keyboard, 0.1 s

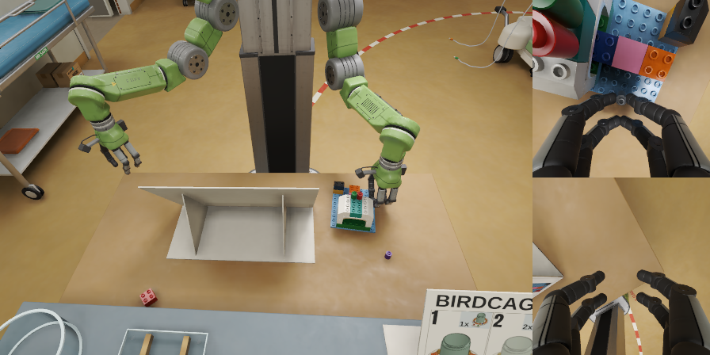R -488 666 712, 0 100 0, -82 0 58, 44, tips 19 -30 146, 18 30 146, -18 30 147, -18 -30 146. L 290 773 615, -1 100 0, -6 0 100, 10, tips 18 12 146, 18 -13 146, -18 -6 145, -18 4 145. Base. Camera 802, -5 73 68, 100 7 0

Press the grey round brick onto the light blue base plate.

R> x1 L> f1 x10
